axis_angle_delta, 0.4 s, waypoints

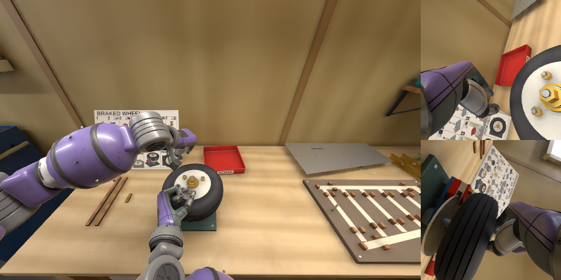R 425 65 989, 80 -54 -24, 57 82 4, 1, tips 15 35 124, 16 58 125, 7 45 62, -10 43 55. L 556 95 1028, 32 23 -92, -75 65 -11, 9, tips 15 -30 125, 15 -64 125, 6 -44 74, -10 -40 66. Base. Head 0 34. Camera 165 0 1358, 82 0 -57, 0 -100 0

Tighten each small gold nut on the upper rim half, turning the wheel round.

right position: 0.0 0.0 0.0; rotation: -0.20 0.14 -0.97 0.2; gripper: 0.7; thumb: 0.0 -0.5 0.0; index: -0.1 0.3 0.0; middle: 0.0 0.0 0.0; ring: 0.0 0.0 0.0
left position: 0.0 0.0 0.0; gripper: 0.9; thumb: -0.1 0.1 0.0; index: 0.0 0.0 0.0; middle: 0.0 0.0 0.0; ring: 0.0 0.0 0.0
base: 0.0 0.0 0.0
